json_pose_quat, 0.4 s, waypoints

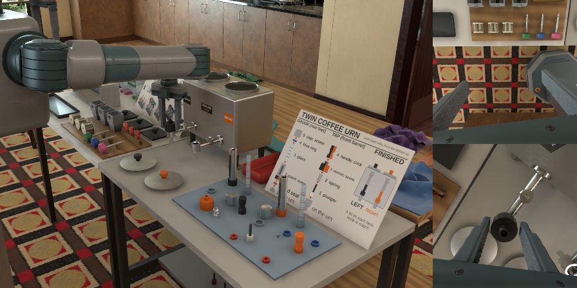R 649 24 130, 0 0 -100, 33 -94 0, 52. L 420 473 431, 0 0 -100, 0 -100 0, 128. Base. Camera -402 -1267 790, 65 64 -41, 71 -71 1
{"right": {"position": [0.649, 0.024, 0.130], "rotation": [0.001, -0.986, -0.166, -0.002], "gripper": 0.052}, "left": {"position": [0.420, 0.473, 0.431], "rotation": [0.000, 1.000, 0.001, -0.001], "gripper": 0.128}, "base": [0.000, 0.000, 0.000]}

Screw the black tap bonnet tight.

{"right": {"position": [0.649, 0.025, 0.130], "rotation": [0.000, -0.986, -0.166, -0.002], "gripper": 0.005}}
